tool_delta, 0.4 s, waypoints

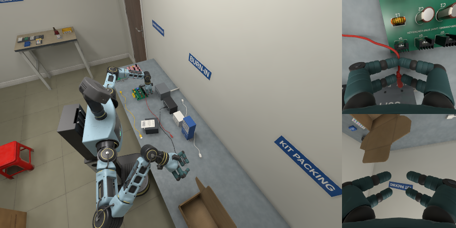R 97 753 263, 81 58 -9, 1 14 99, 25, tips 19 -20 109, 19 20 109, -19 20 109, -19 -20 109. L -208 1108 1167, 0 100 0, -34 0 94, 0, tips 19 5 108, 19 -7 108, -19 -11 108, -19 11 108. Base. Camera 1146, 2 78 63, 100 -2 0

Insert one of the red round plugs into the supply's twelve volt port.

R501499500500500500501t500500499i500500500m500500500r500500500 L494502511499500502500t500493496i500510493m500509494r500491494 B500500500
